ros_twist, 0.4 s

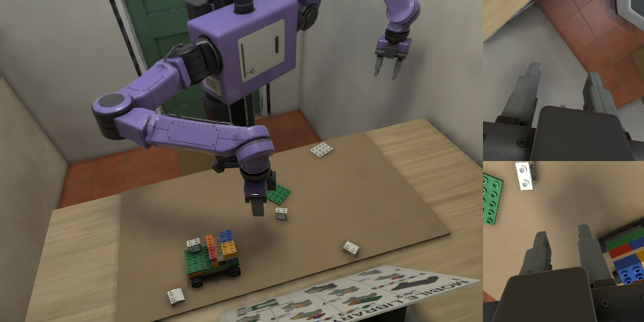R 471 -346 125, 0 0 -100, 71 -70 0, 32. L 396 328 176, 0 0 -100, -95 -30 0, 48. Base. Camera 829 -623 754, -58 39 -71, 64 76 -10

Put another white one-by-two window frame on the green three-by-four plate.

right_twist: {linear: {x: 0.027, y: 0.120, z: -0.109}, angular: {x: 0.00, y: 0.01, z: -0.21}}
right_gripper: {position: 0.032}
left_twist: {linear: {x: 0.000, y: 0.000, z: 0.000}, angular: {x: 0.00, y: 0.00, z: 0.00}}
left_gripper: {position: 0.048}
cmd_vel: {linear: {x: 0.000, y: 0.000}, angular: {z: 0.000}}
